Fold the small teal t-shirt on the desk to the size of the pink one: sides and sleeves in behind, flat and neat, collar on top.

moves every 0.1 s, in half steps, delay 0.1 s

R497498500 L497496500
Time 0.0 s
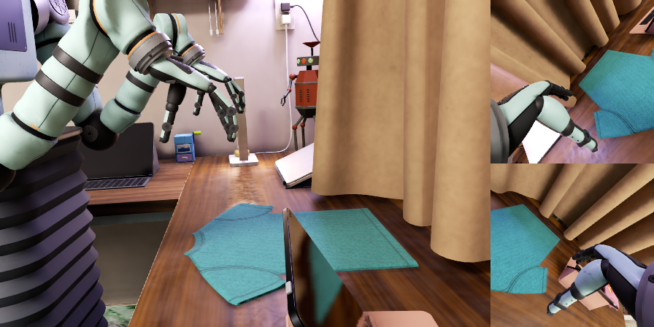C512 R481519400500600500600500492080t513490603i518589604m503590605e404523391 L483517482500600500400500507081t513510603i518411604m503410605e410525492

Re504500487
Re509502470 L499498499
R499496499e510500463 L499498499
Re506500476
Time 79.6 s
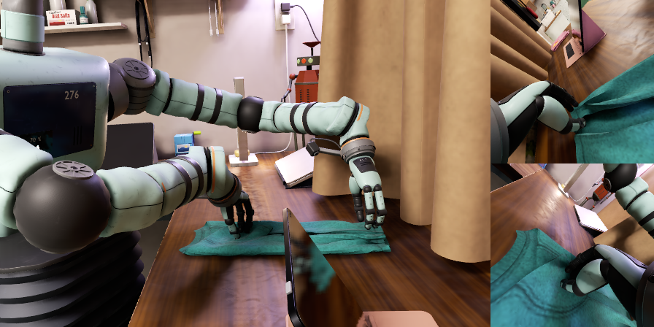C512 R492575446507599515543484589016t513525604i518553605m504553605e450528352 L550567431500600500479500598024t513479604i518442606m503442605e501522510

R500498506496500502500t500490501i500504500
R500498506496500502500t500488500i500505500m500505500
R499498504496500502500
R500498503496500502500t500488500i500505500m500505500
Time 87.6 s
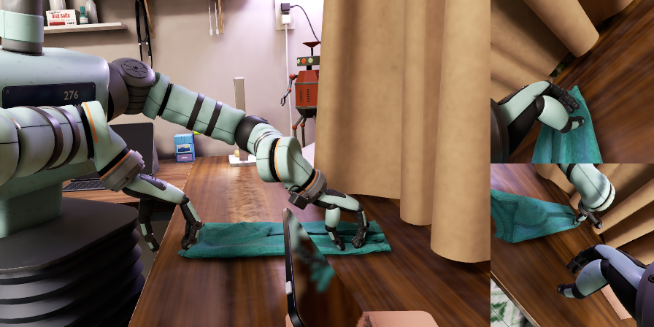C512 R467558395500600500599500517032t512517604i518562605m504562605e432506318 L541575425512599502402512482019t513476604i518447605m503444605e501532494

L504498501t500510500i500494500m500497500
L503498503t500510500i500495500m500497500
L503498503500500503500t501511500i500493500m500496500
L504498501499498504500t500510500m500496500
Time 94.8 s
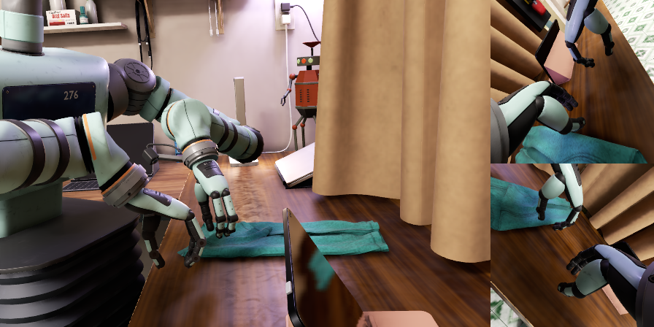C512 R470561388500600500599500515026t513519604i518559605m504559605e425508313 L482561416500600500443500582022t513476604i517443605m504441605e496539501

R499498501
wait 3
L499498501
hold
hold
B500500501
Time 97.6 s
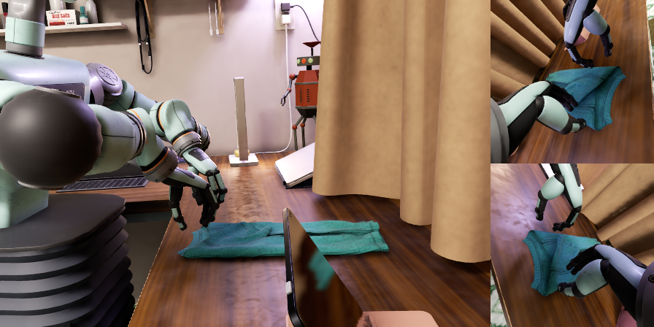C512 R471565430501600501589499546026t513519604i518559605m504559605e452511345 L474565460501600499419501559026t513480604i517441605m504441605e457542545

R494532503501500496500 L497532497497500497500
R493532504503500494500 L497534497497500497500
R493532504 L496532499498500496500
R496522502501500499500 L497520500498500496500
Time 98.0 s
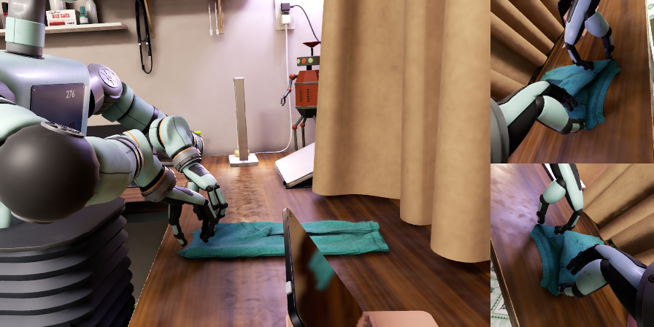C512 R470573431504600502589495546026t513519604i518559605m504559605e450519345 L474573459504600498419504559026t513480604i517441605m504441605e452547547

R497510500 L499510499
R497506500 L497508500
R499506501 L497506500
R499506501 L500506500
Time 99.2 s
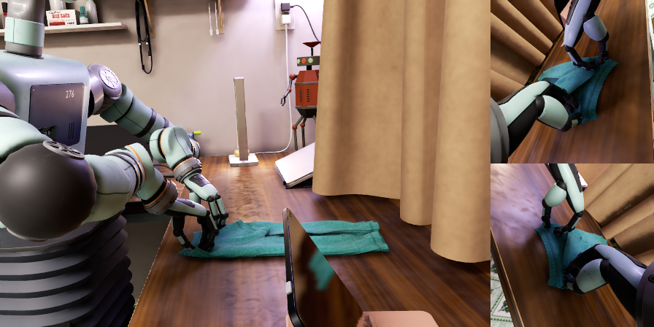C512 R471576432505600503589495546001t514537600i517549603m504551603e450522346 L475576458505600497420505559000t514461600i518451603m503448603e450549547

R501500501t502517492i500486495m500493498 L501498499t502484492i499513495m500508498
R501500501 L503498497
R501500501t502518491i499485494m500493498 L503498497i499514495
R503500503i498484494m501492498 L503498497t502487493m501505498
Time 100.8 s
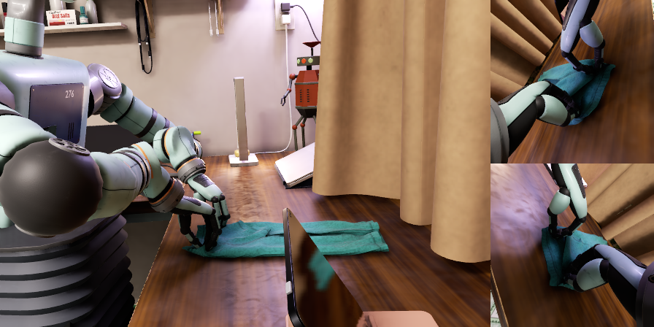C512 R474576433505600503589495546000t514537602i517548605m505548604e451522347 L477576457505600497420505559000t513459601i516452604m503455603e452549545

Lm501507497
hold
Lt504479487
Rt503525486 Li500520491
hold
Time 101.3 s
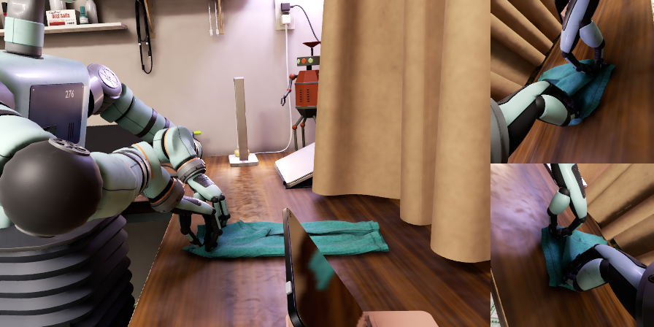C512 R474576433505600503589495546000t514536602i518548605m502547604e451522347 L477576457505600497420505559000t513459601i517453605m503456603e452549545

R499496501 L499494501
R500488500 L499486501t504477487m501508496
R500480500 L500480500
R499476499m502490495e507478498 L500476500
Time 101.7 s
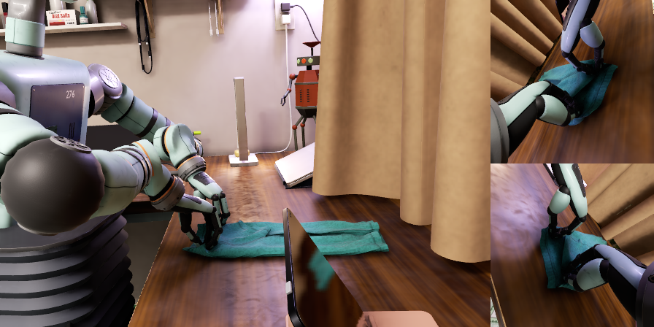C512 R474574433504600502589495546000t514537602i518548605m502547604e451520347 L477574457504600497419505559000t514459602i518453605m504456604e453548545

R497474500 L499472499t503477486i498520490m500509496
R499472501 L499472499
R501472501 L500472500t503476485i498521489
R500474500 L500474500
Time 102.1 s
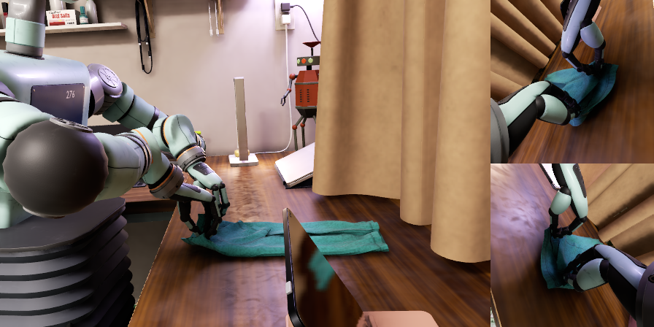C512 R474568433504600502589495546000t515537602i518548605m503547604e453516347 L477568457505600497419505559000t513459602i518453605m503457604e456546544

R500478500 L500478500
R500482500 L500482500
R497488500 L497488500
hold
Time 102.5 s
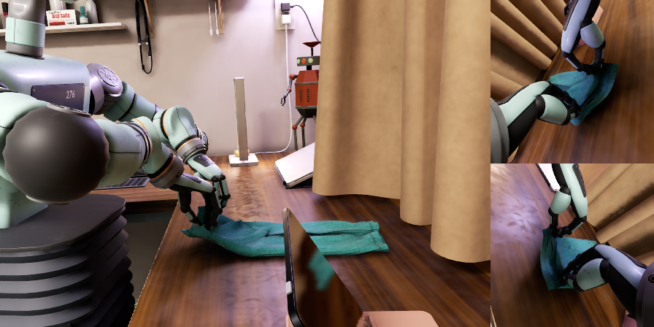C512 R474565433504600502589495546000t515537602i518548605m503547604e453513346 L478565457504600497419505559000t513459602i518453605m503457604e457544543

hold
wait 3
R500488500 L500488500
R501478499 L501478501
R501474496 L502474504
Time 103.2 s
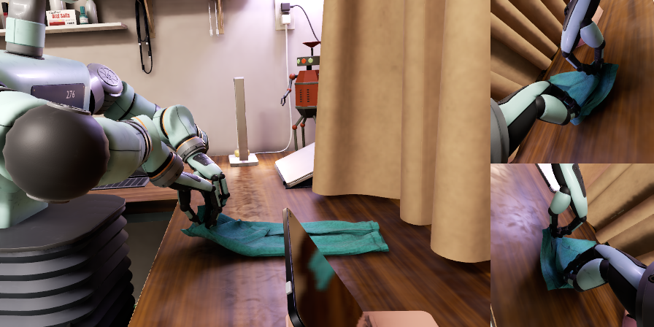C512 R475564433504600502589495546000t515537602i518548605m503547604e454511346 L478564457505600497420505559000t513459602i518453605m503457604e459543543

R501472496 L502472504
R503470497 L503470503
R503468497 L503468503
R503468494 L504466504
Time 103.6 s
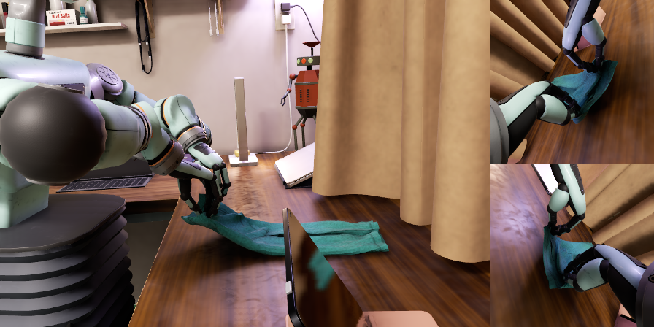C512 R476558432504600502589495546000t515537602i518548605m503547604e454507345 L479558458504600497419505559000t513459602i518453605m503457604e462539543

R504466496 L504464504
R504464496 L504464504
R506462497 L506464503499500501500
R506464497 L509464503
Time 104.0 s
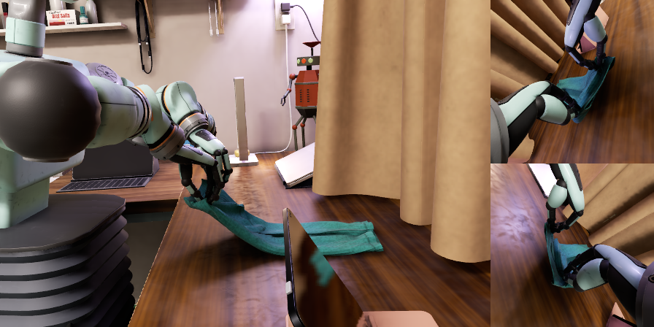C512 R477551430504600502589495546000t515537602i518548605m503547604e453500344 L480551458504600497419505559000t513459602i518453605m503457604e465533544

R508464497500500503500 L509464503500500503500
R513464495 L509464503
R513466495500500503500 L513466501500500503500
R514470497500500503500 L517468502500500503500
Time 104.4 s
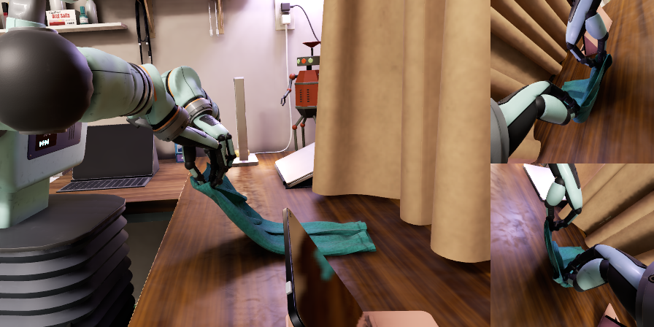C512 R480543430503600503589496546000t515537602i518548605m503547604e452495343 L483543459503600497419504559000t513459602i518453605m503457604e468526544

R520472497500500503500 L518470501500500503500
R523474496500500503500 L521474501500500503500
R523478496502500504500 L524478501500500503500
R524482498502500504500 L525482499502500504500
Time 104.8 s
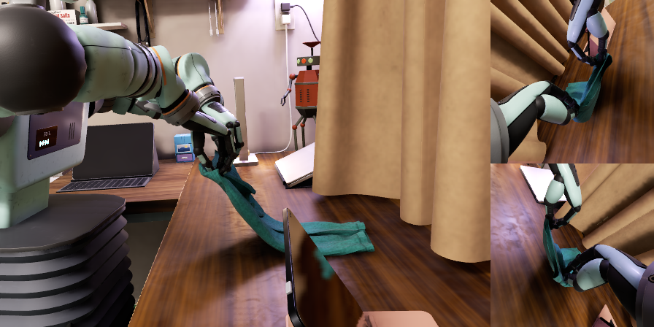C512 R484538429500600503589499546000t515537602i518548605m503547604e452491343 L488538459500600497419501559000t513459602i518453605m503457604e470521543

R527484498499500504500 L527484498502500504500
R527490498499500504500 L525488499499500504500
R525494499502500504500 L524494501499500504500
R523498499502500504500 L523498499500500503500
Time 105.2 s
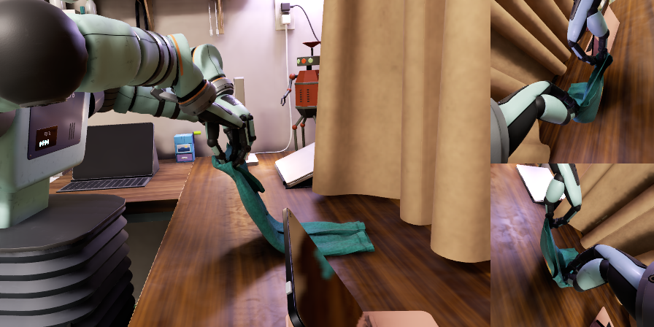C512 R490536428496600503589502546000t515537602i518548605m503547604e453491344 L494535459496600497419498559000t513459602i518453605m503457604e471520542

R521502498500500503500 L521502498500500503500e501512487
R520504497500500503500 L521504498502500504500e501514487
R518504498500500503500 L518504498502500504500
R516504501500500503500 L516504498500500503500
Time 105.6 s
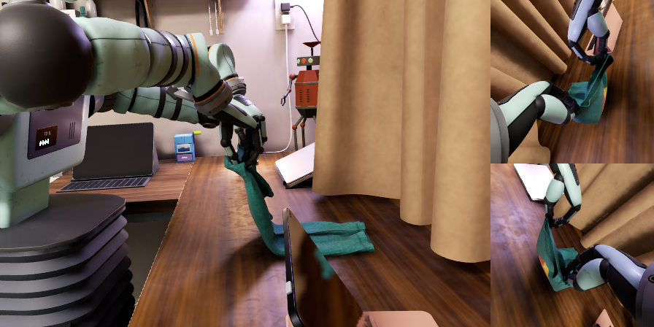C512 R496536428493600504588505546000t515537602i518548605m503547604e454492345 L499537458492600498420495559000t513459602i518453605m503457604e472521540

R513504501500500503500 L513504501500500503500
R506502500500500503500 L507502501
hold
hold
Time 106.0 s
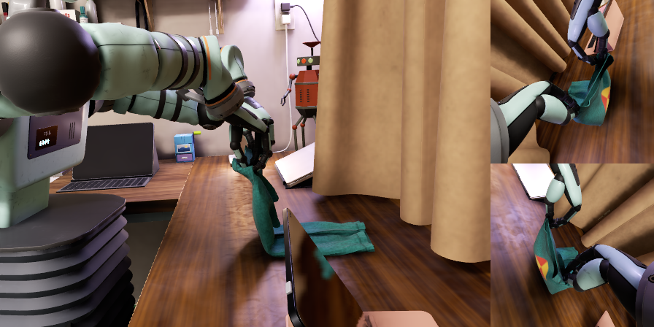C512 R498538428490599504588507546000t515537602i518548605m503547604e454493345 L502538458490600499420493559000t513459602i518453605m503457604e472522539

hold
L497496500
hold
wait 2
B506500500
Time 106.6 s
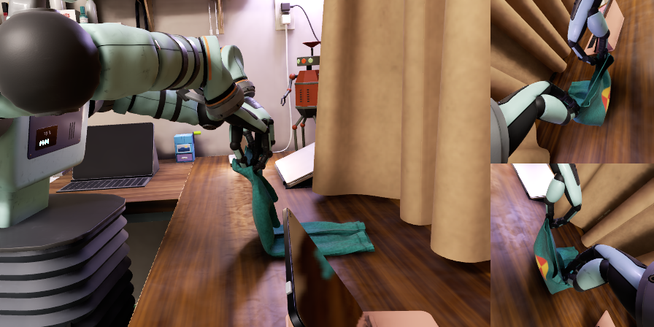C512 R498538428491599504588507546000t515537602i518548605m503547604e454493345 L502538458491600498420493559000t513459602i518453605m503457604e472522539

B518500500
B529500500
B534500500
L506500500499500501500 B529500500
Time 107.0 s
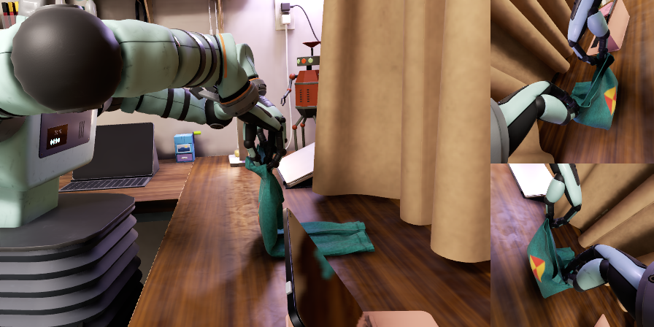C512 R509538427490599504588507546000t515537602i518548605m503547604e465493345 L513538457490600499420493559000t513459602i518453605m503457604e483522538

L494494500 B516500500
hold
hold
R492492500
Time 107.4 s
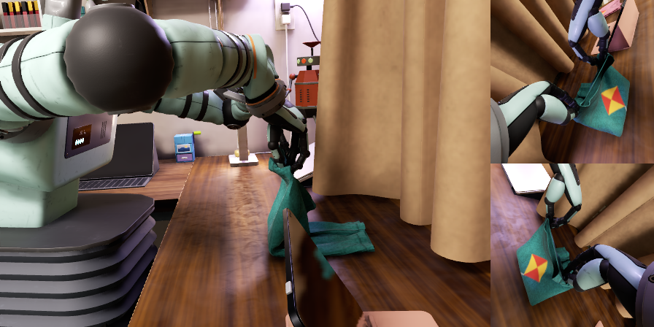C512 R512537426491600504588506546000t515537602i518548605m503547604e469492344 L516537457491600498420494559000t513459602i518453605m503457604e487522538

hold
hold
hold
hold
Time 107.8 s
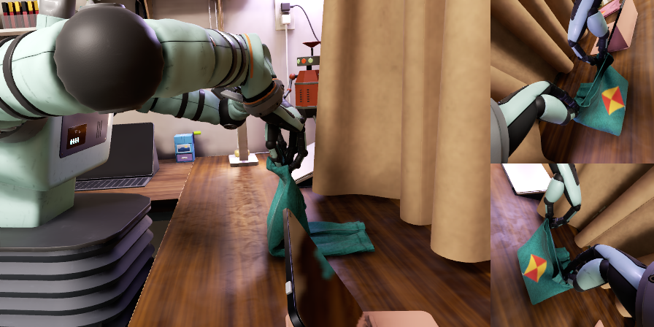C512 R514538426490599504588507546000t515537602i518548605m503547604e469493344 L517538456490599498420493559000t513459602i518453605m503457604e487522538

hold
hold
hold
hold
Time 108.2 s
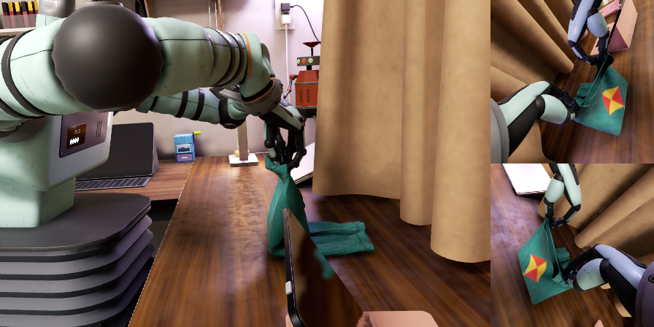C512 R513538426491600504588507546000t515537602i518548605m503547604e469493344 L516538457490600498420493559000t513459602i518453605m503457604e487522538

hold
hold
hold
hold
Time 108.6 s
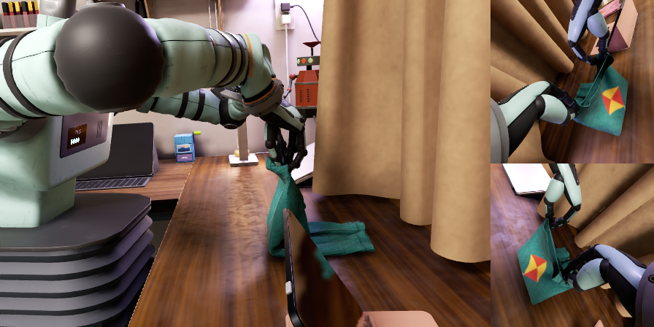C512 R513538426491599504588507546000t515537602i518548605m503547604e469493344 L516538457490600498420493559000t513459602i518453605m503457604e487522538

R507500498500500503500 L506500500500500503500
R517504499 L516504498
R523506499502500504500 L521506498500500506500
R521506498500500506500 L521508498500500506500
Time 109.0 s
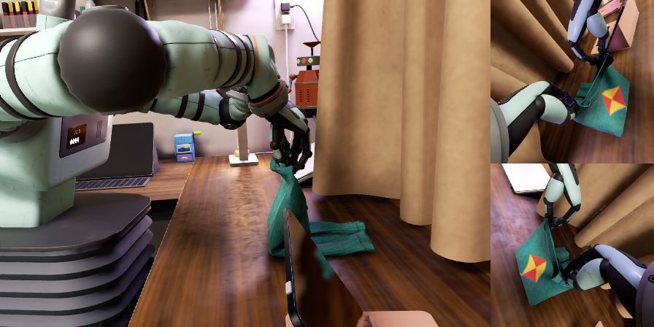C512 R516539426488599504588509547000t515537602i518548605m503547604e470494345 L520539456487599498420491559000t513459602i518453605m503457604e487522536

R521508498500500506500 L521510498500500506500
R524510498500500506500 L523510499500500506500
R525512499500500506500 L523512499500500506500
R525512499502500507500 L524514498500500506500
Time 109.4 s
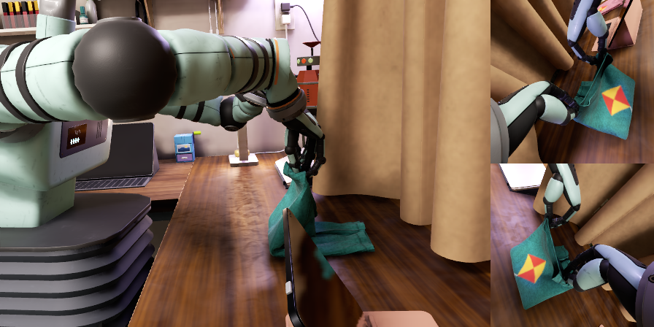C512 R522542425483598504587513547000t515537602i518548605m503547604e472496348 L525542456482598498420487559000t513459602i518453605m503457604e488523534

R527514498502500507500 L524516498500500506500
R527516498499500507500 L524516498502500507500
R525518496499500507500 L524518498500500508500
R524520498502500507500 L523520499499500507500
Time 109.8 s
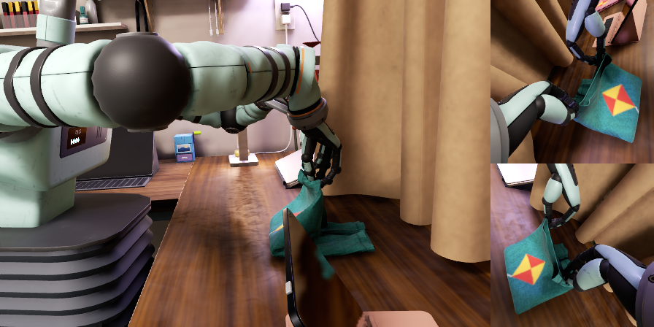C512 R528546425477597504586519547000t515537602i518548605m503547604e474499351 L531547455476597499422481559000t513459602i518453605m503457604e489525530

R523522499502502507500 L521520498500500506500
R524522498499502507500 L521520498502500507500
R524522498500500508500 L520522499500500508500
R521522498502500507500 L518524498500500508500
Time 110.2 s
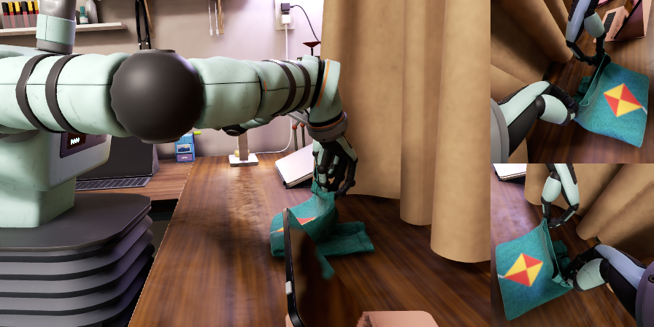C512 R534552424470595505585524547000t515537602i518548605m503547604e477502356 L536552455470595499423476559000t513459602i518453605m503457604e489526526

R518524498500500506500 L518524498502500507500
R517524499500500506500 L516524498500500506500
R516524498500500508500 L514524500500500506500
R516526498500500508500 L513524498502500507500
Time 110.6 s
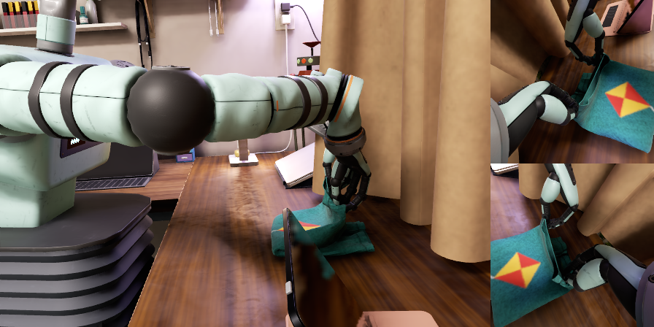C512 R538558424464593506583529547000t515537602i518548605m503547604e479506361 L540558454464593500425471559000t513459602i518453605m503457604e490527522

R514526500500500506500 L511524500500500508500
R511524500500500506500 L510524498499500507500
R510522498500500506500 L508522500500498506500
R508522500500500506500 L507520498502500504500
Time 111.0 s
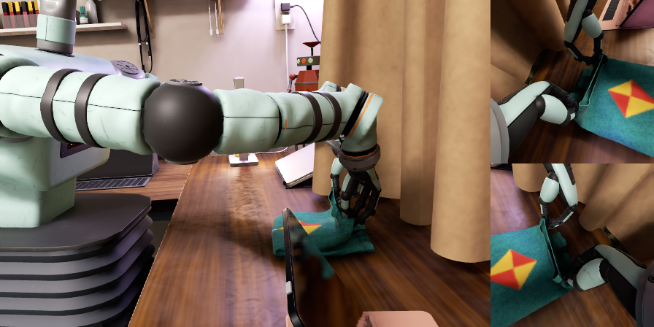C512 R541564423459591506582533547000t515537602i518548605m503547604e480510366 L543564454459591500426466559000t513459602i518453605m503457604e490528518

R507522498500500506500 L504520498500500506500
R504520498500500506500 L504518501500500506500
R503518500 L503516500502500504500
R503514500500500503500 L501514499500500503500
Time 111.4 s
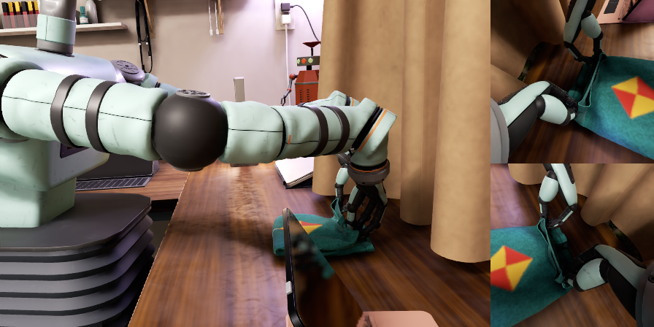C512 R543569423455589506580537547000t515537602i518548605m503547604e481513371 L544569454455589501428463559000t513459602i518453605m503457604e491528514

R500506500 L500508500
hold
hold
hold
hold
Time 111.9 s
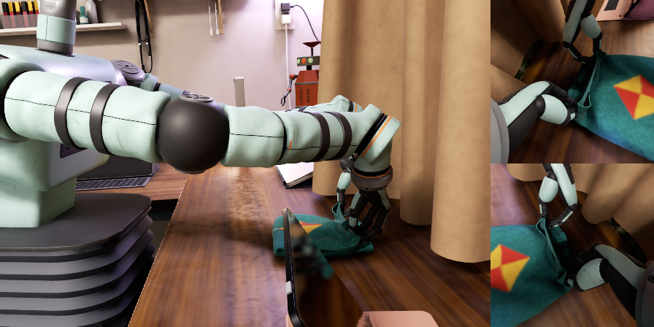C512 R544570423455589506580537547000t515537602i518548605m503547604e481514372 L544571454454589501428463559000t513459602i518453605m503457604e490529513

R499498501 L499498499t504476486
R503500503t501518492i498484493m501493497 L503498497t502483491i499516493m501505497
R506498505500500497500t499503499i499494498m501499500 L505498494500500497500t501500499i500505498m501497500
R506496505498500493500t499493502i500501500m501503501 L507498493501500493500t500509502i501500500m501495501
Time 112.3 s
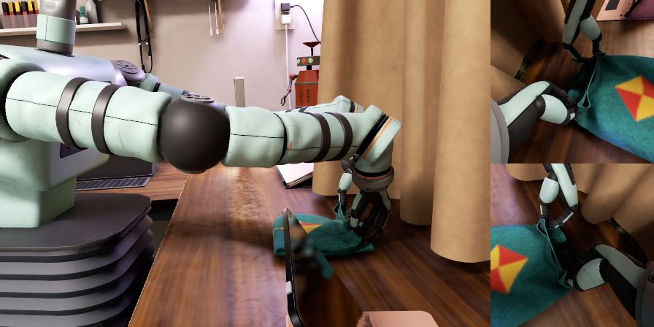C512 R545571424455589506580537547000t513536602i516549605m503548605e482514374 L545571453455589501428463559000t512459602i516453605m503457604e491528512

R506496503498500490500t499488502i502505500m500506500 L506496497500500492500t501517502i502494500m501489501
R506496500501500490500t499490502i501503500m500504500 L504494498498500490500t499514503i501497500m501494501
R504494501501500490500t499491501i501506500m500505500 L504494498498500490500t499513501i500493500m500492500
R503492500498500490500t500497500i500502500m500502500 L504492498498500490500t500504500i500497500m500498500
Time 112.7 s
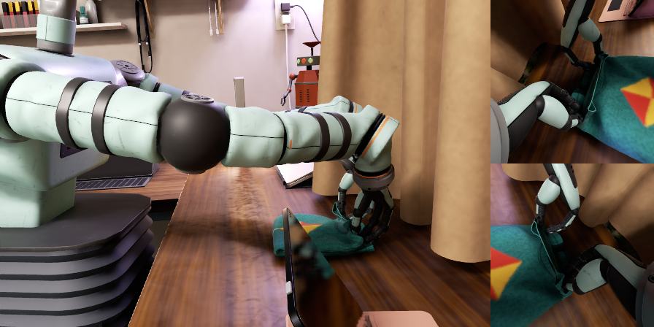C512 R547571424462592506582531547014t513526604i518552605m503553605e482514373 L547571452461592500426469559013t513474604i518449605m504448605e490529513

R503490500498502490500t500497500i500503500m500503500 L504490501500500492500t500503500i500495500m500496500
R503486500500500492500 L504486501501500490500
R504482498500500492500 L504482501498500490500
R506480497500500492500 L504480501498500490500
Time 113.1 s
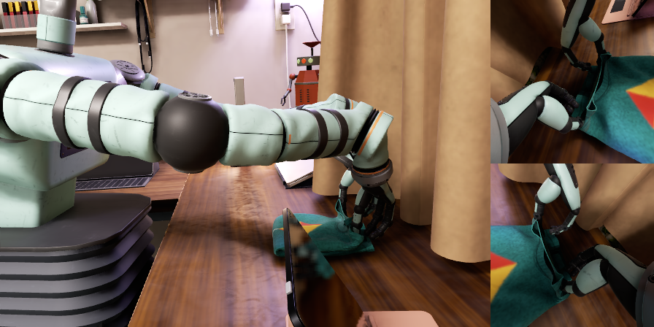C512 R549569424468595505585526547019t512523604i518555605m503555605e481513371 L549569452468595500424474559020t513477604i518445605m504444605e490529514

R506478497500500489500 L506478503500500489500
R505474494500500486500 L507474504501500487500
R507472493498500484500 L507472504500500486500
R505470494499500483500 L506470505498500482500
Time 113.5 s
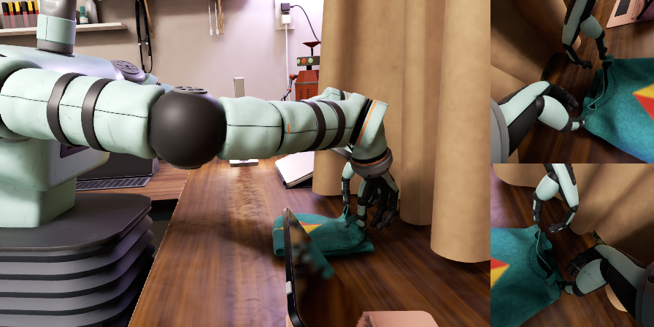C512 R551564423478597504587518547019t512523604i518555605m503556605e481511367 L552564453477597499422482559020t513477604i518445605m504444605e490528517

R503468491499500480500 L505468510498500479500
R500468492498500479500 L502468510498500479500
R497470492499500480500e492486473 L500470508499498480500
R495472490499500483500 L496472507499500483500
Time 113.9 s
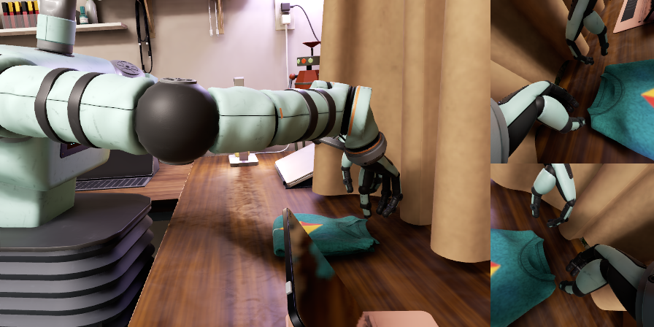C512 R552558421493600503588505546019t512523604i518555605m503556605e478507360 L553558455493600498419495559020t513477604i518445605m504444605e489529523

R496482493500500489500 L496482504498500490500
hold
L499496501
hold
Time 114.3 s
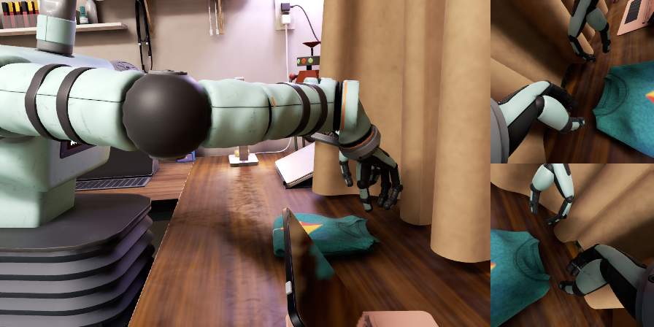C512 R552556420498600503589500546019t512523604i518555605m503556605e478507358 L553556455497600497419499559020t513477604i518445605m504444605e489529524

hold
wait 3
R490488499500502500500t500498500i500503500m500502500 L490488502501498499500t500503500i500497500m500498500
R482478499499506499500t500497500m500503500 L482480505501494499500m500497500e497502503
R476470499499508499500t500495500i500505500m500505500 L476474505501492499500t500505500i500495500m500495500
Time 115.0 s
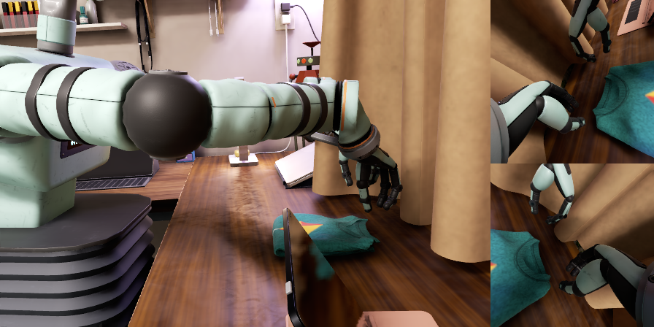C512 R551555420498600503589500545021t512522604i518556605m503557605e477505357 L552554455498600498419499558022t513478604i518443605m504443605e488529525

R474468498499508499500t500498500i500502500m500502500 L473472505501492499500t500503500i500498500m500498500
R473470497497508500500t500494500i500506500m500506500 L472470507501492499500t500506500i500494500m500494500
R470470497497508500500t500498500i500502500m500502500 L472470507501492499500t500503500i500498500m500498500
R470466497499508499500t500493500i500507500m500507500 L472470509503492500500t500508500i500493500m500493500
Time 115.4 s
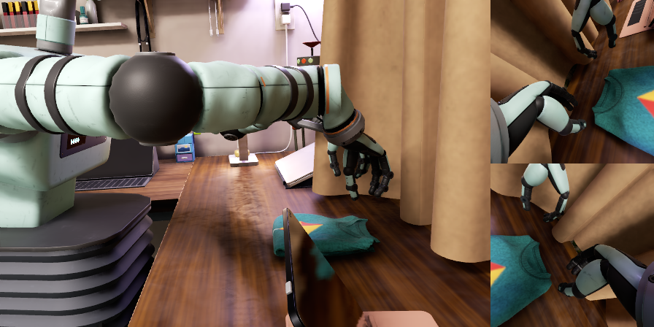C512 R546548420499600502592500539031t512518604i518561605m503562605e475500353 L547549457499600498415500553032t513483604i518438605m504438605e488528529

R469466495499510499500t500498500i500502500m500501500 L469468509503492500500t500503500i500498500m500498500
R464466494497510500500t501493500i500506500m500506500 L465466511501490499500t500507500i500493500m500493500
R462464494497508500500t501498500i500501500m500501500 L464468512501490499500t500502500i500498500m500498500
R462466491499508499500t500493500i500506500m500507500 L464468515501490501500t500507500i500493500m500493500
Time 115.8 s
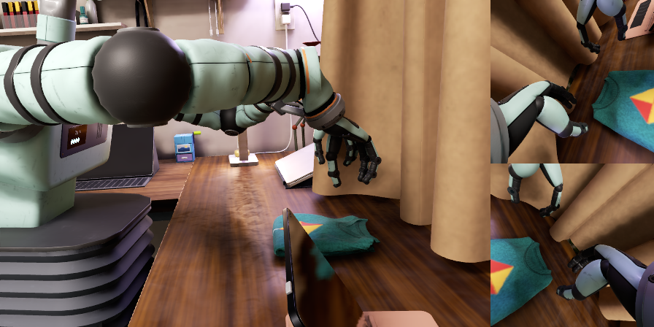C512 R539541419500600500595500533041t513513604i518566605m503566605e473495349 L540542459501600500411501546043t512488604i518433605m504433605e488525533

R459468489500510500500t500498500i500502500m500502500 L462470517501492501500t500502500i500498500m500499500
R457470487499508501500t500493500i500507500m500507500 L461472518501492499500t500507500i500493500m500494500
R456470486499508501500t500498500i500502500m500501500 L458472521500492500500t500502500i499499500m500499500
R454472484500508500500t500493500i500506500m500506500 L457474523500492500500t500507500i499494500m500493500
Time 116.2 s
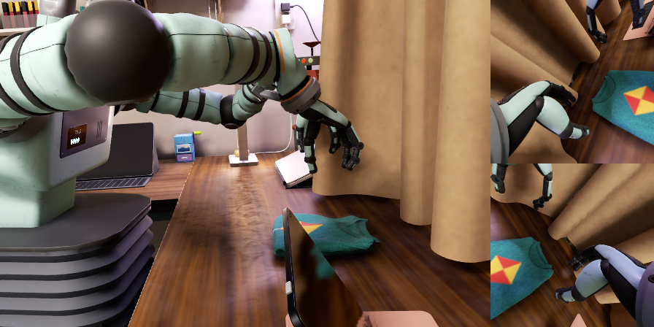C512 R530535416501600499596500526051t513508605i518571605m503572606e469489344 L532536463501600500408501540054t512494604i518427605m504428605e487520539

R453474483500506500500t500498500i500502500m500502500 L457476523501494501500t500502500i500498500m500498500
R453474483499506501500t500493500i500507500m500507500 L458476524501494501500t500507500i500493500m500493500
R454476482499506501500t500498500i500502500m500502500 L458478524500494500500t500502500i500498500m500498500e489484526
R454480482500506500500t500493500i500507500m500507500 L458480527500494500500t500507500i500493500m500493500e487484526
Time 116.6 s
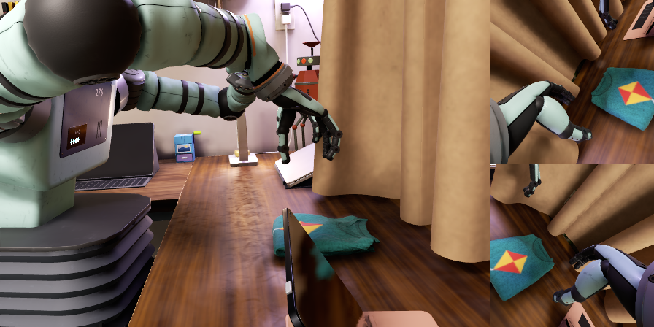C512 R520530412501600499598499521061t513502605i518577605m503576606e463484339 L523532469501600501406501535064t512499605i518422605m504423605e485515545

R454480482500506500500t500497500i500503500m500503500 L458480527500494503500t501503500i500498500m500497500e488480527
R457480482500506503500t500492500i500507500m500508500 L460482525500496503500t501507500i500493500m500492500
R457482482500504503500t500497500i500503500m500503500 L464484524500496500500t500503500i500497500m500497500
R460482484500504500500t500493499i500506499m500507500 L465482522500496500500t500505499i500494499m500494500
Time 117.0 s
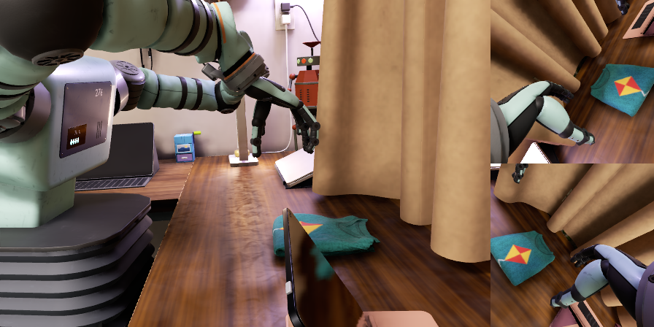C512 R510526408500600499599500517074t512496605i518583606m503583606e457480334 L514528475501600500405501532077t513505605i518416605m503416606e481510552

R463484484500504500500t500497499i500503499m500504499 L465484522500496503500i500498499
R466486484500504503500t500495499i500505499m500505500 L470486521500496503500t500504499i500496499m500495500
R471488487 L474488516500496500500
R481492494500502500500 L485492510
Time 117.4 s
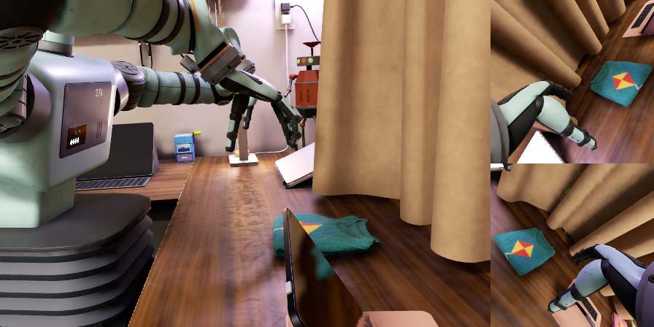C512 R502523405500600500599500514080t512491604i518588604m503588605e452477331 L508525479500600500404500529081t513509604i518412604m503411606e478505557

L494496503
hold
hold
hold
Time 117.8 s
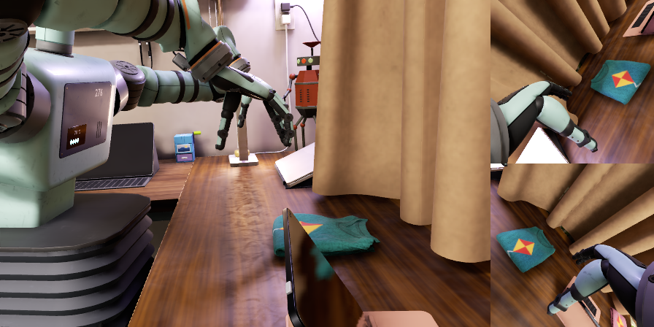C512 R501523404500600500599500513080t512490603i518589604m503589606e451477331 L507525480500600500404500528081t513510603i518411604m503410606e478504558

hold
hold
hold
hold
